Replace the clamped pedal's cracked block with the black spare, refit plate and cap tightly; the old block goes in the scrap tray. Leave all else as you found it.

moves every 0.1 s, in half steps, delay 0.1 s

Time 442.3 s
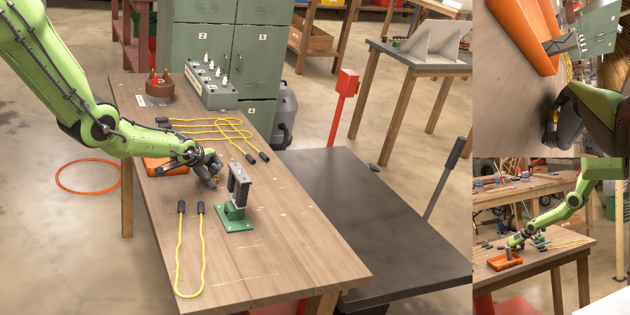C530 R509676513562579500500500600011t517528607i518564608m506543570r490541562e443600440

R500466500m500500497r500501498
R502452499
R501438492500502500500t500502499i501496498r500501499
R505426484i501495498m500501499
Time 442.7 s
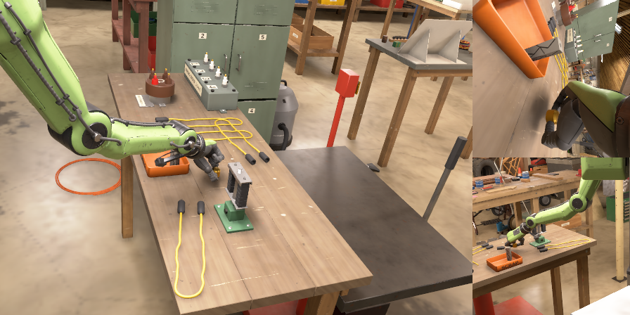C530 R509666513562579500500500600011t517528606i518564608m506543567r490542560e439603435

R511418475500504500500t500503499m500501498r500501498
R516414464500508500500t500504498i501494498m500501498r500501498
R521414450500510500500m500501498r500501498
R524420438500512500500t500505497i501493497m500500498r500500498
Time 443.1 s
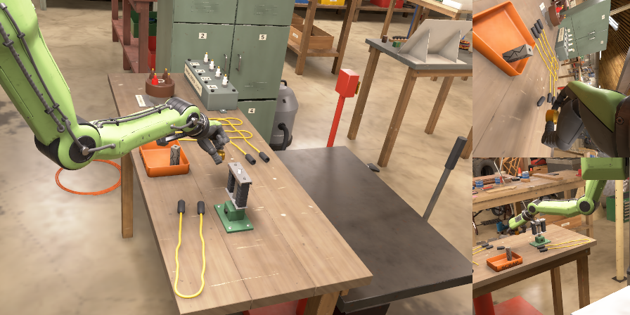C530 R512648505561579497505500600011t518528607i518564608m506545565r490543557e438606426

R530432426500516500500m500500498
R535446415500520500500r500500499
R537462409500522500500
R537476409500520500500
